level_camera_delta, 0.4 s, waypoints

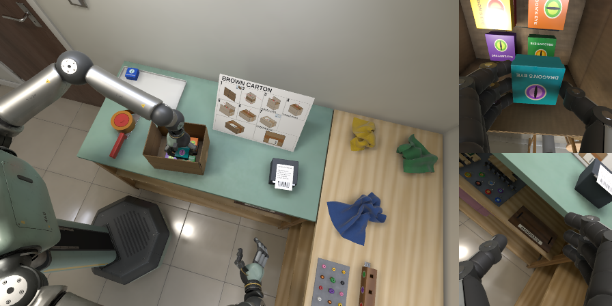R 80 1135 7, -1 56 83, 83 -46 32, 70, tips 0 -45 145, 23 43 147, 0 43 146, -23 43 147. L -206 1062 400, -3 99 -12, 99 1 -15, 52, tips 0 36 145, 23 -34 146, 0 -34 146, -23 -34 146. Base. Camera 1224, 0 94 35, 100 0 0

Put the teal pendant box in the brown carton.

R500500500500499500501t500500500i500500500m500500500r500500500 L506581497500499499486t500489498i500505499m500506499r500506499 B500500500
